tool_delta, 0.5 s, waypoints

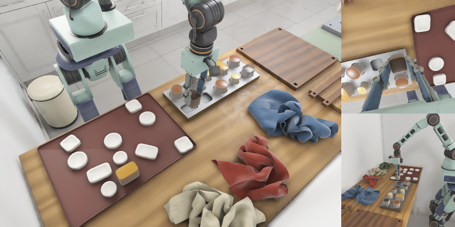R 90 556 524, -1 100 -1, -78 -1 -63, 44. Base. Camera 669, 2 78 62, 100 -2 0

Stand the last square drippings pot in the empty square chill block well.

R486412522500500504490 B499500500
